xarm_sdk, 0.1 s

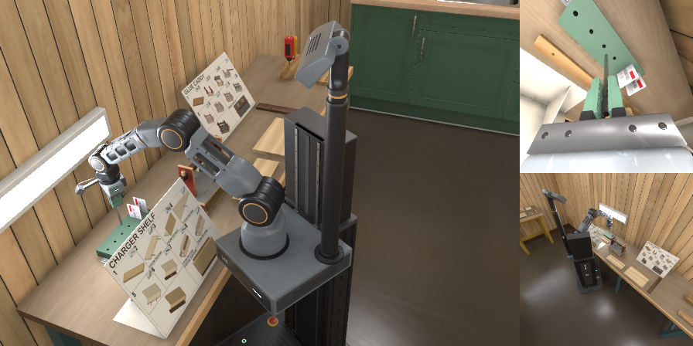R 349 -461 180, -1 -4 -100, -1 -100 4, 9. Base. Camera 709 927 1305, -45 -65 -61, -80 60 -5
arm.set_servo_cartesian([348.6, -460.7, 180.1, 177.8, 0.5, -0.9])
arm.set_gripper_position(81)
base.move(0.0, 0.0, 0.0)

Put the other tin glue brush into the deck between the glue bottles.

arm.set_servo_cartesian([314.2, -461.9, 215.1, 175.6, -0.9, -5.4])
arm.set_gripper_position(0)
base.move(0.1, 0.0, 0.0)
